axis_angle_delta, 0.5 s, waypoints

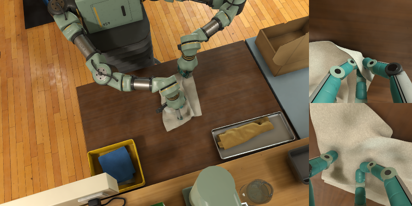R 537 183 816, 3 19 -98, -99 15 0, 30, tips 0 -53 146, 6 3 146, -8 4 147. L 387 265 837, 4 -7 -100, -58 81 -8, 0, tips 0 13 147, 5 -2 149, -5 -1 148. Base. Camera 1003 17 1953, -42 5 -91, 27 96 -7

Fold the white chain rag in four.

right position: -0.6 -3.8 -0.1; rotation: -0.99 0.11 0.00 2.0; gripper: 3.0; thumb: 0.0 0.0 0.0; index: 0.1 0.1 0.0; middle: 0.1 0.0 0.0
left position: -0.3 -3.2 0.0; gripper: 3.4; thumb: 0.0 -2.4 -1.4; index: -3.3 1.8 -2.9; middle: 3.3 1.7 -2.7
base: 0.0 0.0 0.0
